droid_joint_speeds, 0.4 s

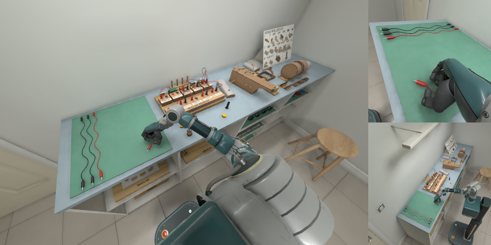R joints 15 36 -19 108 65 -72 1, 467 -91 826, -23 35 -91, 83 56 0, 12, tips 17 28 106, 17 66 108, 7 44 74, -10 40 66, -22 40 59. Torso joints 682. Base. Head -36 52. Camera 114 -48 1396, 50 -36 -79, -58 -81 0

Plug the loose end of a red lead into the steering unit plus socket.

[-0.07, -0.07, -0.07, -0.05, -0.10, 0.10, -0.03, 0.87, 0.000, 0.000, 0.000, 0.000, 0.000, 0.000, 0.000, 0.000, 0.000, 0.000, 0.000, 0.000, 0.000, 0.000, 0.000, 0.000, 0.000, 0.000, 0.000, 0.00, 0.00]
